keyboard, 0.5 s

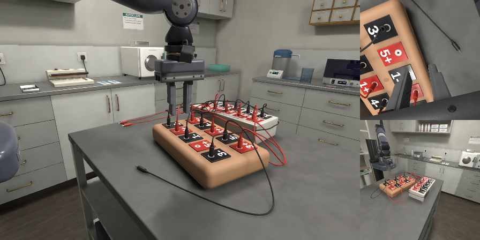R 1 148 495, 1 100 1, -89 1 -45, 29. Base. Camera 1170, 1 34 94, 100 -2 0

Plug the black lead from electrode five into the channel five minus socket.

> a59 f40 s45 i16 q7 j9
